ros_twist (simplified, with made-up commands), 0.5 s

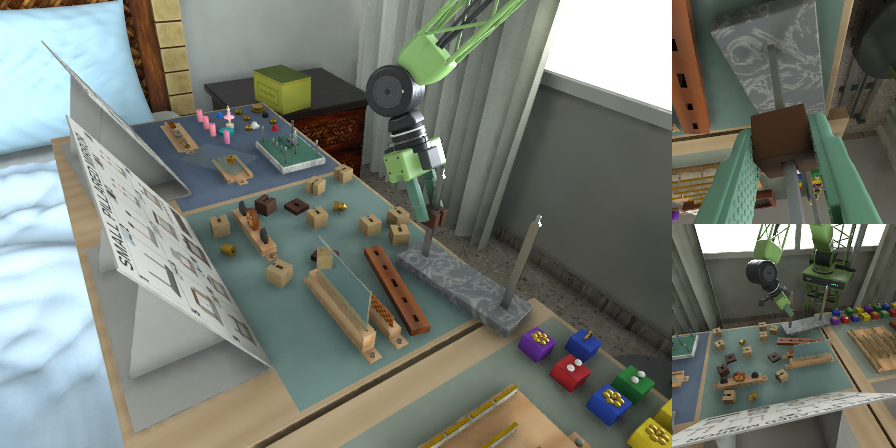R 787 72 115, -40 33 -86, -64 -77 0, 34. Base. Camera 882 770 585, 10 -80 -59, -99 -15 4

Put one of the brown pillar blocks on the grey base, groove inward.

twist: {linear: {x: 0.000, y: 0.000, z: -0.140}, angular: {x: 0.00, y: 0.00, z: 0.00}}
gripper: {position: 0.000}
cmd_vel: {linear: {x: 0.000, y: 0.000}, angular: {z: 0.000}}
